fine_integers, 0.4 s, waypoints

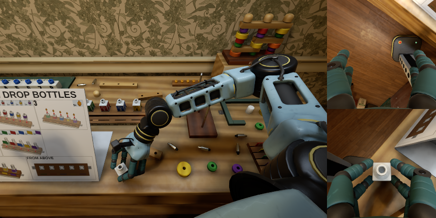R 332 -18 50, -10 64 -76, 99 15 0, 29, tips 19 -22 131, 19 23 131, -19 23 131, -19 -22 131. L 328 404 241, 0 0 -100, 0 -100 0, 112, tips 19 66 131, 19 -66 131, -19 -66 131, -19 66 131. Base. Head -30 48. Camera 121 -39 517, 58 -34 -74, -51 -86 0
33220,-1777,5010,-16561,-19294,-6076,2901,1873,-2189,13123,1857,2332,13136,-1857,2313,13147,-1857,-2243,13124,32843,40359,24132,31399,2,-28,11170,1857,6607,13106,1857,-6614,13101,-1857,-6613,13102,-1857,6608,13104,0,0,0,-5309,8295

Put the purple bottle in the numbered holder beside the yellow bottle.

34363,-2980,8044,-17213,-18847,-6280,1172,1872,-1101,12768,1857,565,12599,-1857,550,12612,-1857,-519,12583,32856,40380,24113,31405,1,-22,11170,1857,6607,13106,1857,-6614,13101,-1857,-6613,13102,-1857,6608,13104,0,6,1,-5303,8295
